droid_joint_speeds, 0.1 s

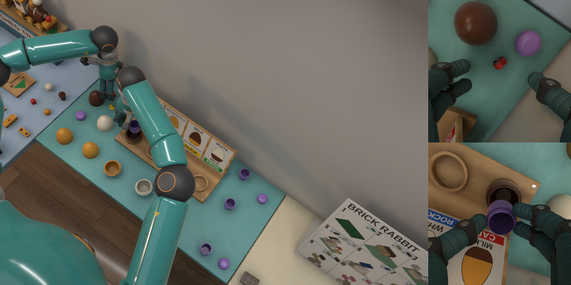R joints 143 18 -94 55 120 -87 -54, 527 127 95, 0 0 -100, -48 88 0, 26, tips 0 -21 145, 12 21 146, -12 22 146. L joints 125 71 -90 79 -75 89 61, 600 289 57, 0 1 -100, 89 45 0, 60, tips 0 39 145, 12 -38 147, -12 -38 147. Torso joints 358. Base. Camera 102 -298 1216, 42 16 -89, 58 -80 13

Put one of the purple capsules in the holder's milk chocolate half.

[-0.10, 0.06, -0.01, 0.30, -0.09, 0.18, 0.19, 0.91, 0.000, 0.000, 0.000, 0.000, 0.000, 0.000, 0.000, 0.000, 0.000, 0.00, 0.00, 0.00, 0.00, 0.00, 0.00, 0.00, 0.52, 0.000, 0.000, 0.000, 0.000, 0.000, 0.000, 0.000, 0.000, 0.000, 0.000, 0.000, 0.000, 0.00]
